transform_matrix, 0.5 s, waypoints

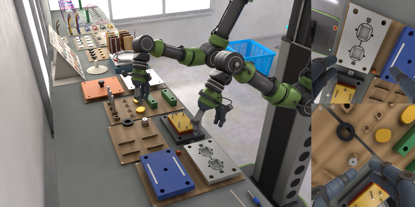R 601 -172 131, -8 -9 -99, -64 -76 12, 19, tips 0 -19 145, 12 18 146, -12 17 146. L 467 165 166, 0 0 -100, 97 26 0, 87, tips 0 53 145, 12 -51 147, -12 -51 147. Base. Camera 884 830 737, -28 -81 -52, -94 34 -3
right matrix: 0.766 -0.638 -0.081 0.601 -0.643 -0.761 -0.086 -0.172 -0.006 0.118 -0.993 0.131; gripper: 0.019; thumb: 0.000 -0.019 0.145; index: 0.012 0.018 0.146; middle: -0.012 0.017 0.146
left matrix: -0.258 0.966 -0.002 0.467 0.966 0.258 -0.002 0.165 -0.001 -0.002 -1.000 0.166; gripper: 0.087; thumb: 0.000 0.053 0.145; index: 0.012 -0.051 0.147; middle: -0.012 -0.051 0.147
base: 0.000 0.000 0.000

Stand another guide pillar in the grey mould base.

right matrix: 0.766 -0.640 -0.063 0.716 -0.643 -0.762 -0.080 -0.292 0.003 0.102 -0.995 0.121; index: 0.012 0.018 0.147; middle: -0.012 0.018 0.147
left matrix: -0.258 0.966 -0.002 0.467 0.966 0.258 -0.002 0.164 -0.001 -0.003 -1.000 0.166; gripper: 0.088; middle: -0.012 -0.052 0.147
